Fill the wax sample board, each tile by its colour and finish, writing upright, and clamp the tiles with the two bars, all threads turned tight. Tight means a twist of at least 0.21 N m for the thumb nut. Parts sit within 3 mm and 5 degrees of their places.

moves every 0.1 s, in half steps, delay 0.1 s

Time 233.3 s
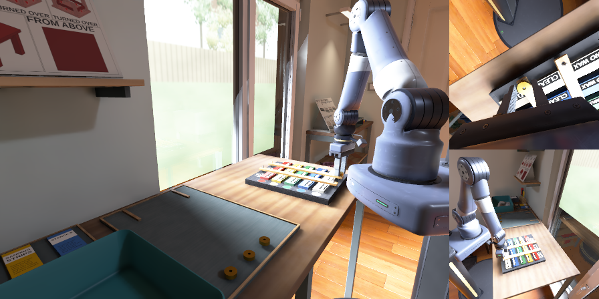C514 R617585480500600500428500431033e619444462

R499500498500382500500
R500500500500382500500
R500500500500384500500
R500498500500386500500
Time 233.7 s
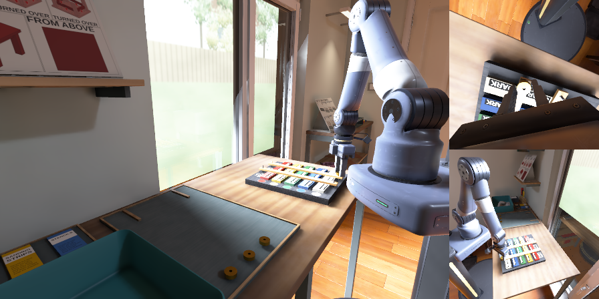C514 R617585480500600500509500400033e619444463

R499498498500386500500
R499500498500384500500
R499500498500382500500
R500500500500384500500
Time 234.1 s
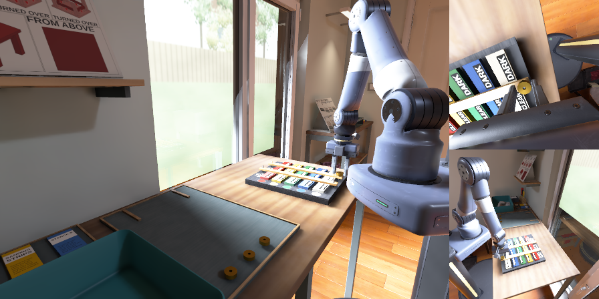C514 R617585480500600500582500442033e619444462

R500500500500382500500
R500500500500382500500
R499498498500386500500
R499498498500384500500
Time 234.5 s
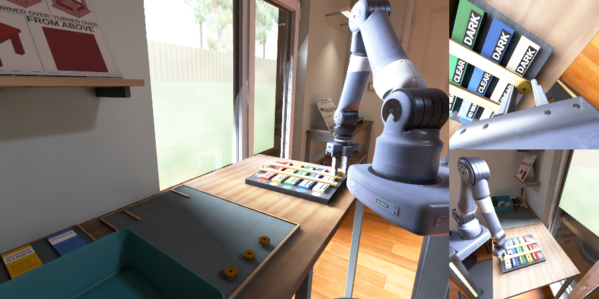C514 R617585480500600500596500527033e619444463

R500500500500384500500
R500500500500384500500
R499500498500382500500
R499500498502382499500
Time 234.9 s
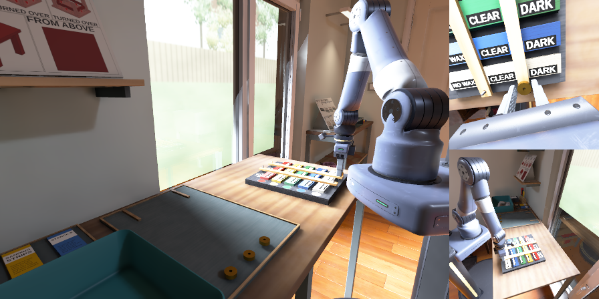C514 R617585480500600500541500591033e619444463

R502500499502384499500
R502498499500386500500
R500498500500384500500
R499500498500388500500
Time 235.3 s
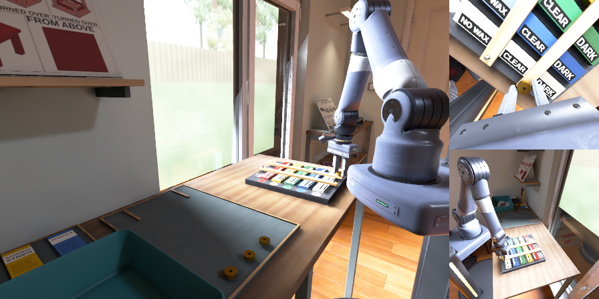C514 R617585480500600500456500590033e619444462

R499500498500406500500
R499500498500434500482
R500500500500464500500
hold
